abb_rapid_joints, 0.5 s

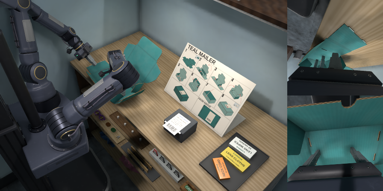R joints 0 57 44 96 -59 68 71, 440 9 15, 0 0 -100, 1 100 0, 100. L joints 28 13 4 124 37 34 -113, 405 234 65, 37 -52 -77, 82 58 0, 0. Torso joints 451. Base. Camera -42 -977 1043, 39 59 -71, 83 -56 -1
T_ROB_R: MoveAbsJ [-0.3,56.8,43.8,95.6,-59.0,67.7,71.0], vmax, fine, tool0;
T_ROB_R: g_MoveTo 100.2;
T_ROB_L: MoveAbsJ [27.9,12.9,3.8,123.8,37.2,34.1,-112.6], vmax, fine, tool0;
T_ROB_L: g_MoveTo 0.0;
Set_torso [450.9];
Set_base [0.0,0.0,0.0];

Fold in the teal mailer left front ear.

T_ROB_R: MoveAbsJ [-0.3,57.9,42.9,95.8,-59.8,66.7,71.4], vmax, fine, tool0;
T_ROB_R: g_MoveTo 100.3;
T_ROB_L: MoveAbsJ [28.9,6.5,-0.3,136.0,28.2,28.3,-111.1], vmax, fine, tool0;
Set_torso [449.8];
Set_base [0.0,-0.1,0.0];
